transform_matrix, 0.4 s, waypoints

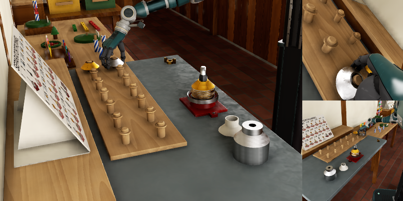R 378 -616 34, 2 -1 -100, 100 -4 2, 74, tips 15 3 124, 24 92 125, 6 91 125, -10 40 64, -21 39 57. Base. Camera 1467 656 615, -65 -63 -42, -68 73 -4
matrix: 0.036 0.999 0.024 0.378 0.999 -0.036 -0.008 -0.616 -0.007 0.024 -1.000 0.034; gripper: 0.074; thumb: 0.015 0.003 0.124; index: 0.024 0.092 0.125; middle: 0.006 0.091 0.125; ring: -0.010 0.040 0.064; little: -0.021 0.039 0.057
base: 0.000 0.000 0.000

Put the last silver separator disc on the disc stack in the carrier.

matrix: 0.036 0.999 0.024 0.378 0.999 -0.036 -0.008 -0.616 -0.007 0.024 -1.000 0.042; gripper: 0.070; thumb: 0.015 0.004 0.125; index: 0.024 0.090 0.125; middle: 0.006 0.090 0.125; ring: -0.010 0.041 0.064
